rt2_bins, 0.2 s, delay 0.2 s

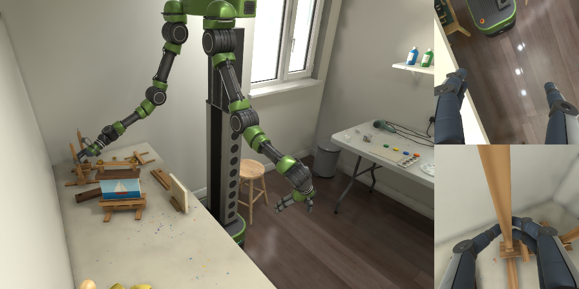R 733 -222 161, 77 -35 -53, -39 -92 2, 11, tips 0 -14 145, 12 13 146, -12 14 146. L 35 735 172, -2 -31 -95, -88 46 -13, 126, tips 0 75 145, 12 -74 147, -12 -74 147. Base. Camera 810 1269 955, -50 -72 -47, -83 56 1

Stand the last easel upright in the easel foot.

0 127 128 128 128 129 128 224 128 124 129 128 132 129 128 132 129 128 128 128 128 128 128 0 128 128 128 128 128 128 128 128 128 128 128 128
